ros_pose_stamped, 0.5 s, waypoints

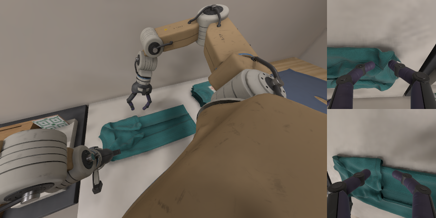R 393 -294 71, 10 32 -94, -54 -78 -32, 41, tips 0 -29 146, 0 29 147. L 336 -53 40, 34 -23 -91, 56 83 1, 24, tips 0 21 146, 0 -20 146. Base. Head -54 49. Camera 73 -66 497, 38 -53 -76, -81 -58 0
right_pose: {position: {x: 0.3933, y: -0.2938, z: 0.0706}, orientation: {x: -0.943, y: 0.287, z: -0.002, w: 0.169}}
right_gripper: {position: 0.0410}
right_thumb: {thumb_x: 0.0000, thumb_y: -0.0291, thumb_z: 0.1460}
right_index: {index_x: 0.0000, index_y: 0.0285, index_z: 0.1469}
left_pose: {position: {x: 0.3362, y: -0.0528, z: 0.0401}, orientation: {x: 0.290, y: 0.934, z: -0.059, w: 0.200}}
left_gripper: {position: 0.0244}
left_thumb: {thumb_x: 0.0000, thumb_y: 0.0209, thumb_z: 0.1462}
left_index: {index_x: 0.0000, index_y: -0.0200, index_z: 0.1462}
base: {forward: 0.0000, left: 0.0000, turn_left: 0.000}
head: {pan: -0.949, tilt: 0.862}

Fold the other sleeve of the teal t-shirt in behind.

right_pose: {position: {x: 0.4103, y: -0.2719, z: 0.0665}, orientation: {x: -0.948, y: 0.290, z: 0.076, w: 0.112}}
right_thumb: {thumb_x: 0.0000, thumb_y: -0.0292, thumb_z: 0.1460}
right_index: {index_x: 0.0000, index_y: 0.0286, index_z: 0.1468}
left_pose: {position: {x: 0.3372, y: -0.0220, z: 0.0876}, orientation: {x: 0.289, y: 0.934, z: -0.059, w: 0.200}}
left_gripper: {position: 0.0246}
left_thumb: {thumb_x: 0.0000, thumb_y: 0.0213, thumb_z: 0.1464}
left_index: {index_x: 0.0000, index_y: -0.0202, index_z: 0.1461}
base: {forward: 0.0001, left: 0.0001, turn_left: 0.000}
